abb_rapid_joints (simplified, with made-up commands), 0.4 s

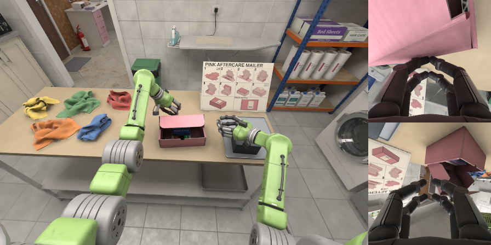R joints 20 -22 66 64 84 -82 -136, 624 -174 976, 73 61 -32, -67 73 -13, 9, tips 18 -13 146, 18 12 147, -18 12 147, -18 -12 147. L joints -3 41 31 39 64 -116 -67, 718 52 964, 23 -45 -87, 46 83 -31, 0, tips 19 6 146, 18 -7 146, -18 -9 146, -18 4 146. Torso joints 666. Base. Head 0 46. Camera 115 0 1513, 69 1 -72, 1 -100 0
T_ROB_R: MoveAbsJ [19.7,-21.9,65.7,64.2,84.5,-81.8,-135.8], v10, fine, tool0;
T_ROB_R: g_MoveTo 8.9;
T_ROB_R: Set_thumb [18.1,-13.0,146.1];
T_ROB_R: Set_index [18.4,11.8,146.7];
T_ROB_R: Set_middle [-18.4,12.0,146.6];
T_ROB_R: Set_ring [-18.4,-11.9,146.8];
T_ROB_L: MoveAbsJ [-3.2,40.7,31.2,39.3,64.2,-115.6,-67.3], v10, fine, tool0;
T_ROB_L: g_MoveTo 0.0;
T_ROB_L: Set_thumb [18.6,5.7,145.8];
T_ROB_L: Set_index [18.4,-7.2,145.7];
T_ROB_L: Set_middle [-18.4,-8.6,146.0];
T_ROB_L: Set_ring [-18.4,4.4,145.9];
Set_torso [665.8];
Set_base [0.0,0.0,0.0];
Set_head [0.5,46.2];

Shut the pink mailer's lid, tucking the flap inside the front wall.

T_ROB_R: MoveAbsJ [15.2,-18.7,68.1,65.8,86.5,-91.9,-139.6], v200, fine, tool0;
T_ROB_R: g_MoveTo 0.0;
T_ROB_R: Set_thumb [18.1,-4.7,147.0];
T_ROB_R: Set_index [18.4,4.0,146.7];
T_ROB_R: Set_middle [-18.4,4.2,146.6];
T_ROB_R: Set_ring [-18.4,-4.5,146.8];
T_ROB_L: MoveAbsJ [-3.3,40.6,31.2,39.3,64.3,-115.7,-67.3], v10, fine, tool0;
T_ROB_L: Set_thumb [18.6,2.8,144.4];
T_ROB_L: Set_index [18.4,-4.4,144.8];
T_ROB_L: Set_middle [-18.4,-5.4,144.9];
T_ROB_L: Set_ring [-18.4,1.3,144.5];
Set_base [0.2,0.1,0.0];
